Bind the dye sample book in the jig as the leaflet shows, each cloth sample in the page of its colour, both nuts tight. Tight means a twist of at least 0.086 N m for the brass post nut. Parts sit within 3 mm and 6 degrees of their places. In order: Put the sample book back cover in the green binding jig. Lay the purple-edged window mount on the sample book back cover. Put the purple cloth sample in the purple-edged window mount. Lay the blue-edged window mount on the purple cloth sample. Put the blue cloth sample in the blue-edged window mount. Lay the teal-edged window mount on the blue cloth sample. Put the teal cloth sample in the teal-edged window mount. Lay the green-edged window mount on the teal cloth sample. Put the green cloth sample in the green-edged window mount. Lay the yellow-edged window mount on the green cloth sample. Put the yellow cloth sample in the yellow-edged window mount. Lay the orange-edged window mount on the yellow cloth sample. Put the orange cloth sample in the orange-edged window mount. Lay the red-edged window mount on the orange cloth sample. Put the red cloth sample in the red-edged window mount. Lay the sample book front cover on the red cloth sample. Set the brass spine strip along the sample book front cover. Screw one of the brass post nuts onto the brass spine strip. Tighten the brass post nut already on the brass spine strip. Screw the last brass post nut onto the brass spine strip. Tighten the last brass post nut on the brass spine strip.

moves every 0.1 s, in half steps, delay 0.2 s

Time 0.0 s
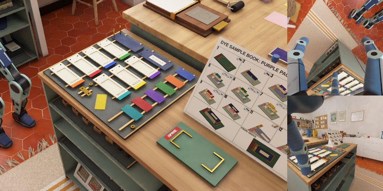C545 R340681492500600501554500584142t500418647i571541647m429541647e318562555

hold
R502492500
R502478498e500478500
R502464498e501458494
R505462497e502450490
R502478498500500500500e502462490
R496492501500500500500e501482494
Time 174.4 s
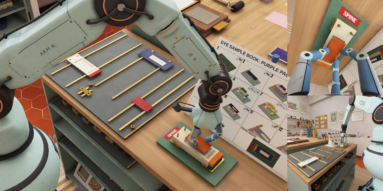C545 R548707408499600500570500571032t500474647i518514646m482514646e486583402

hold
hold
R502506500495498503500
R502512500493498507500
R502512502495500505500
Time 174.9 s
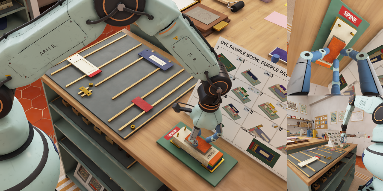C545 R548707407500600500570501571032t500474647i518514646m482514646e486583402

R500508502
R500506500
hold
R500502500
hold
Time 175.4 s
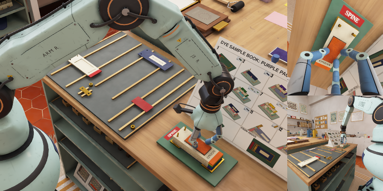C545 R548709408496600497570505571032t500474647i518514646m482514646e488586403

hold
Rt500496499i502501499m498501499
Rt500492501
hold
Rt500492501i504501500m496501500
Rt500492501i506501501m495501501
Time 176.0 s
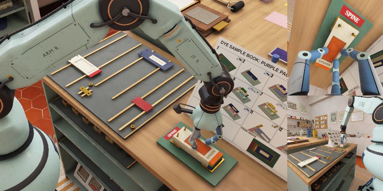C545 R548709408497600497570505571037t500469647i519514645m481514645e488586403

Rt500492501i506501502m494501501
Rt500492501i506502502m494501502
Rt500492500i505502501m495502501
Rt500492500
Rt500492500m498501500
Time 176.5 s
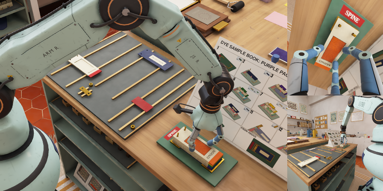C545 R548709408497600497570505571054t500457649i527516646m474516646e488586403

Rt500492500
Rt500493499
Rt500494499
Rt500493498
R500490500
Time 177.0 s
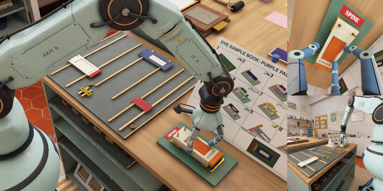C545 R548709408497600497570505571066t500445648i529517647m471517647e488586403

R500476500
R491468509
R479468521
R462478539
R447488555
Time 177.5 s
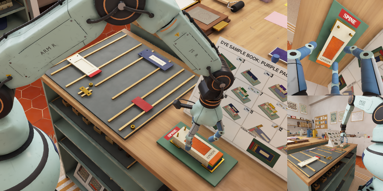C545 R547704409497600497570505571070t500439647i529517647m471517647e486583403

R437496567
R432500572502500500500
R430504574
R430504572
R432504572
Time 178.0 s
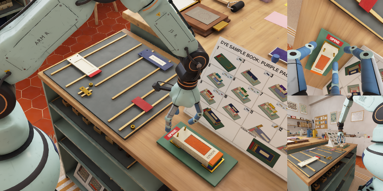C545 R531702426497600497570504571070t500439647i529517647m471517647e478575411

R430504574502500500500
R430504574
R428504574502500500500
R430504574
R430502574502500500500
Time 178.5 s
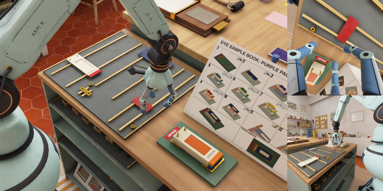C545 R512703446498600497570503571070t500439647i529517647m471517647e468571422

R430504572
R430504572502500500500
R430504572
R430504574502500500500
R430504574
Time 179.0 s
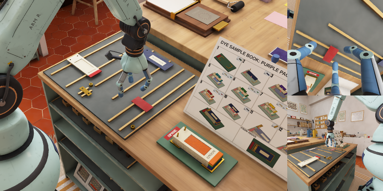C545 R492704467499600498570502571070t500439647i529517647m471517647e459569433

R430504572502500500500
R430504574
R430504574
R430504572502500500500
R430502572
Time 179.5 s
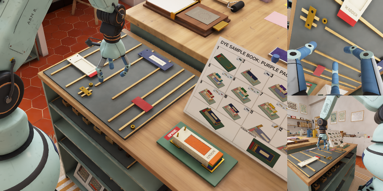C545 R473705487499600498570502571070t500439647i529517647m471517647e449571443

R430504572
R430506572502498500500
R435510569
R442516560502500500500
R459522542
